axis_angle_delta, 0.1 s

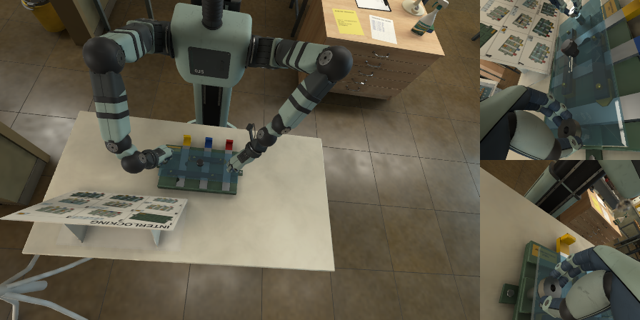R 428 -142 66, -1 1 -100, -85 53 1, 21, tips 12 23 104, 19 57 105, 5 56 105, -9 36 47. L 427 137 66, 0 -1 -100, -61 80 0, 21, tips 13 -22 104, 21 -54 105, 6 -56 105, -9 -36 46. Base. Camera 786 62 923, -41 10 -91, -5 99 13

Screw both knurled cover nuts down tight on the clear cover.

right position: 0.0 -0.1 0.0; rotation: -0.72 0.50 -0.48 0.2; gripper: 0.6; thumb: 0.5 2.0 -0.7; index: -0.1 -1.2 -0.4; middle: 0.0 -0.9 -0.3; ring: 0.0 -0.1 0.0
left position: 0.3 0.2 0.0; rotation: 0.00 0.01 -1.00 9.2; gripper: 0.6; thumb: 0.1 -3.0 -1.2; index: -0.3 1.3 -0.5; middle: -0.1 1.4 -0.6; ring: 0.0 0.0 0.0
base: 0.0 0.0 0.0
